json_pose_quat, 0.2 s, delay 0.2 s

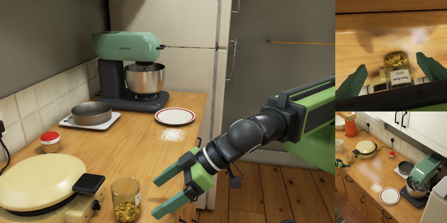R 116 700 966, 41 64 -65, -85 52 -2, 100. Camera -338 957 1417, 78 -49 -39, -53 -85 -1
{"arm": {"position": [0.116, 0.700, 0.966], "rotation": [0.368, -0.448, 0.791, 0.195], "gripper": 0.100}}

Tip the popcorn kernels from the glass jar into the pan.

{"arm": {"position": [0.105, 0.706, 0.968], "rotation": [0.365, -0.448, 0.790, 0.205]}}
